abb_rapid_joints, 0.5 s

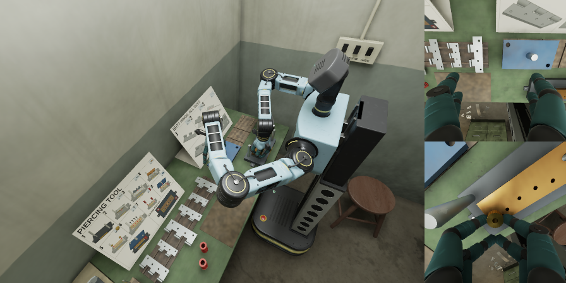R joints 91 9 -103 122 -96 79 57, 257 32 71, 0 0 -100, -56 -83 1, 20, tips 19 -18 130, 19 18 131, -19 6 127, -19 -5 127. L joints 112 61 -99 114 -76 95 -37, 424 237 221, 0 0 -100, 0 -100 0, 112, tips 19 66 131, 19 -66 131, -19 -66 131, -19 66 131. Torso joints 649. Base. Camera 84 742 1002, 37 -54 -75, -87 -49 -8
T_ROB_R: MoveAbsJ [90.7,9.4,-102.9,121.8,-96.1,78.9,57.1], vmax, fine, tool0;
T_ROB_R: g_MoveTo 20.5;
T_ROB_R: Set_thumb [18.6,-18.4,129.9];
T_ROB_R: Set_index [18.6,18.3,131.0];
T_ROB_R: Set_middle [-18.6,6.4,126.6];
T_ROB_R: Set_ring [-18.6,-5.4,126.6];
T_ROB_L: MoveAbsJ [111.9,60.7,-99.4,114.4,-76.4,94.6,-36.7], vmax, fine, tool0;
T_ROB_L: g_MoveTo 111.7;
T_ROB_L: Set_thumb [18.6,66.1,131.0];
T_ROB_L: Set_index [18.6,-66.1,131.0];
T_ROB_L: Set_middle [-18.6,-66.1,131.0];
T_ROB_L: Set_ring [-18.6,66.1,131.0];
Set_torso [648.7];
Set_base [0.0,0.0,0.0];

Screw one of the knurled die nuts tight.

T_ROB_R: MoveAbsJ [93.3,12.9,-105.0,125.8,-96.2,76.5,-2.6], vmax, fine, tool0;
T_ROB_R: g_MoveTo 28.4;
T_ROB_R: Set_thumb [18.6,-21.7,130.9];
T_ROB_R: Set_index [18.6,23.4,131.0];
T_ROB_R: Set_middle [-18.6,16.5,128.6];
T_ROB_R: Set_ring [-18.6,-16.4,128.6];
T_ROB_L: MoveAbsJ [111.9,60.8,-99.4,114.4,-76.4,94.6,-36.7], vmax, fine, tool0;
Set_base [-0.1,0.2,0.0];
